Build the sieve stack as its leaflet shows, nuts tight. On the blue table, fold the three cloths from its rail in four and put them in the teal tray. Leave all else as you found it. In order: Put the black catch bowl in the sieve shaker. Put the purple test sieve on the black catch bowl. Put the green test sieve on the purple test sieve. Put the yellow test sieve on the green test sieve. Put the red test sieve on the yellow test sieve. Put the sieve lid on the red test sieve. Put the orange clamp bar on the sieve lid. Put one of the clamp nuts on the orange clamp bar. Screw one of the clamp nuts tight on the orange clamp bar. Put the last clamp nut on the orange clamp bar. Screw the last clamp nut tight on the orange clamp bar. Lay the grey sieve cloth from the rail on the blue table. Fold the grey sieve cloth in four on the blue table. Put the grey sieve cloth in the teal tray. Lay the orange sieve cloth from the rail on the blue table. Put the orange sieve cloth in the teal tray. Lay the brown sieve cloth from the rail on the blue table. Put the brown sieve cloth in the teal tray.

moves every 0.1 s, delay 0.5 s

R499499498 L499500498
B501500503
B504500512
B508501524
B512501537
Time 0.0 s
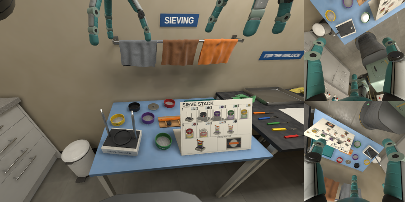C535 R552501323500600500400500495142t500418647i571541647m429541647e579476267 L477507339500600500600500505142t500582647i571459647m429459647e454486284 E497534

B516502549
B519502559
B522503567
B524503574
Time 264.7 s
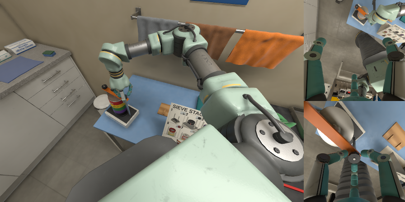C553 R463616347501600500597499475037t500474646i523514646m477513647e532545352 L426500317500600500585500553142t500582647i571459647m429459647e433479257 E468552

hold
Rt500501500i499499500m501499500
Rt500504500i496497500m504498500
hold
Rt500504500i496497500m504498500
Rt500499500i496497500m504497500
Ri496498500m504497500
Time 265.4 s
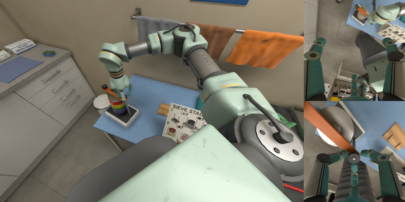C553 R463616347501600500597499475037t500474646i523514646m477513646e532546352 L426500317500600500585500553142t500582647i571459647m429459647e433479257 E468552

Rt500502500i498499499m502498499
Rt500507498i494497496m506496496
Rt500510496i490494494m510494494
Ri489494494m511494494
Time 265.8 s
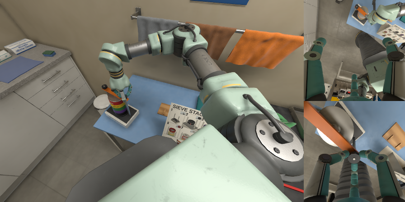C553 R463616347501600500597499475029t500476647i518510647m481511647e532546352 L426500317500600500585500553142t500582647i571459647m429459647e433479257 E468552

Ri490494495
Rt500508497
hold
hold
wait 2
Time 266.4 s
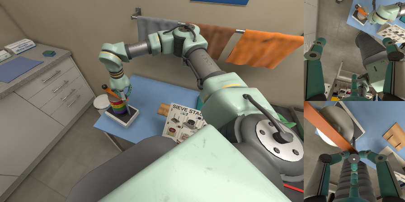C553 R463616347501600500597499475026t500478646i518510646m482510646e532546352 L426500317500600500585500553142t500582647i571459647m429459647e433479257 E468552

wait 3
R500498499500505500500
R500498499500520500500
R500498499500535500500
R500498499500546500500
R500498499501549500500
R500498499501550500500
R500498499501550500500
R500498498500550500500
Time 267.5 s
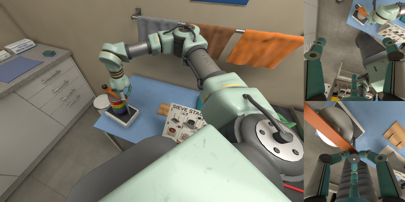C553 R463616347501600500593499463026t500478646i518510646m482510646e532547353 L426500317500600500585500553142t500582647i571459647m429459647e433479257 E468552

R500498498500550500500
R500498498500550500500
R500498499500550500500t500506498i492496497m507495497
R500498499500550500500t500505498i492497497m506495497
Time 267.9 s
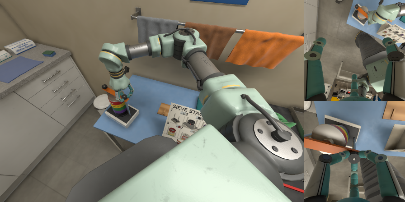C553 R463616347501600500557500418026t500478646i518510646m482510646e533550353 L426500317500600500585500553142t500582647i571459647m429459647e433479257 E468552

R500498499500550500500
R500499499500550500500
R500499499500550500500
R500498499500549500500
